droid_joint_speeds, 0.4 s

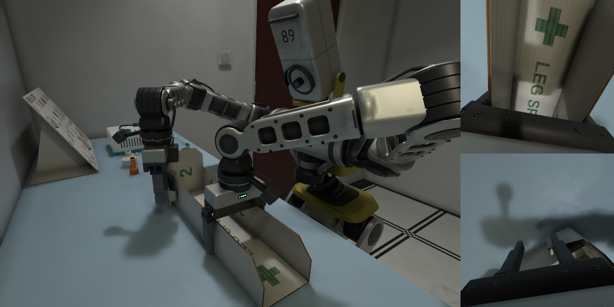R joints 113 12 -103 68 -67 91 -100, 508 -45 65, 1 0 -100, -45 -90 -1, 55. L joints 128 32 -124 105 -61 72 -34, 423 135 14, 1 -1 -100, 100 -5 1, 102. Torso joints 242. Base. Camera 664 487 344, -52 -79 -33, -83 55 0

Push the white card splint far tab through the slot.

[0.03, 0.04, 0.02, 0.17, 0.01, -0.02, 0.13, 0.51, 0.00, 0.00, 0.00, 0.00, 0.00, 0.00, 0.00, 0.15, 0.000, 0.000, 0.000, 0.000]
